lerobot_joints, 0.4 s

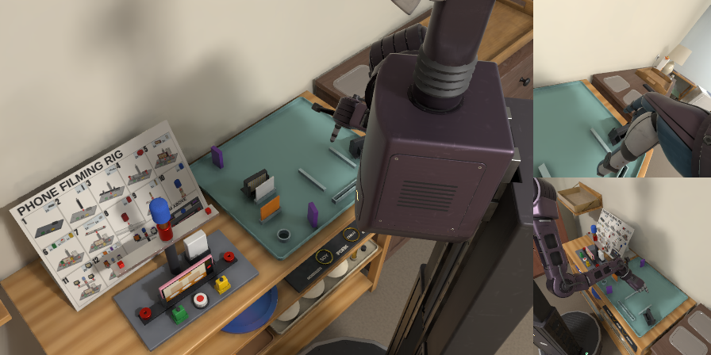R joints -34 14 36 101 -13 -64 96, 146 -521 189, 19 -15 -97, -33 -94 8, 58, tips 13 -9 103, 12 86 105, 6 37 62, -9 34 55, -18 33 50. Torso joints 927. Base. Camera 174 531 1184, 11 -64 -76, -99 -15 -1
{"j1.pos": -33.6, "j2.pos": 14.0, "j3.pos": 36.2, "j4.pos": 101.2, "j5.pos": -13.1, "j6.pos": -64.3, "j7.pos": 95.8, "grip.pos": 72, "thumb_x.pos": 12.6, "thumb_y.pos": -9.4, "thumb_z.pos": 103.5, "index_x.pos": 12.4, "index_y.pos": 86.4, "index_z.pos": 104.7, "middle_x.pos": 5.5, "middle_y.pos": 36.6, "middle_z.pos": 61.9, "ring_x.pos": -8.8, "ring_y.pos": 34.4, "ring_z.pos": 55.0, "little_x.pos": -18.1, "little_y.pos": 33.1, "little_z.pos": 49.9, "t1.pos": 926.6, "forward.pos": 0.0, "left.pos": 0.0, "turn_left.pos": 0.0}

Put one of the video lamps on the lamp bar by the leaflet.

{"j1.pos": -27.2, "j2.pos": 15.9, "j3.pos": 43.0, "j4.pos": 86.7, "j5.pos": -12.9, "j6.pos": -65.6, "j7.pos": 103.1, "grip.pos": 73, "thumb_x.pos": 12.6, "thumb_y.pos": -9.5, "thumb_z.pos": 103.4, "index_x.pos": 12.4, "index_y.pos": 87.4, "index_z.pos": 104.1, "middle_x.pos": 5.5, "middle_y.pos": 36.6, "middle_z.pos": 62.0, "ring_x.pos": -8.8, "ring_y.pos": 34.4, "ring_z.pos": 55.0, "little_x.pos": -17.5, "little_y.pos": 33.3, "little_z.pos": 49.3, "t1.pos": 926.7, "forward.pos": -0.1, "left.pos": -0.1, "turn_left.pos": 0.0}
